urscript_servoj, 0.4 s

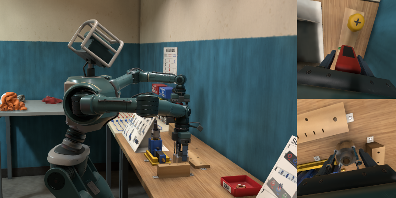R joints 95 27 -105 93 -86 77 -133, 477 -96 61, 0 0 -100, 31 -95 0, 76. L joints 121 66 -123 84 102 -88 -64, 472 452 161, -1 1 -100, 98 20 -1, 66. Torso joints 357. Base. Camera 433 -1677 548, -7 99 -14, 100 7 2
servoj([1.6607, 0.4755, -1.8266, 1.6257, -1.5012, 1.3512, -2.3243]) # right
rq_move(80) # right
servoj([2.1160, 1.1440, -2.1443, 1.4591, 1.7864, -1.5402, -1.1177]) # left
rq_move(103) # left
set_torso([0.357])
set_base([0.000, 0.000, 0.0000])

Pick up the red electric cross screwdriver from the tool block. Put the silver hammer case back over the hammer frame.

servoj([1.6550, 0.4742, -1.8297, 1.6246, -1.5069, 1.3449, -2.3230]) # right
rq_move(172) # right
servoj([2.1086, 1.1451, -2.1480, 1.4608, 1.7846, -1.5283, -1.1177]) # left
rq_move(196) # left
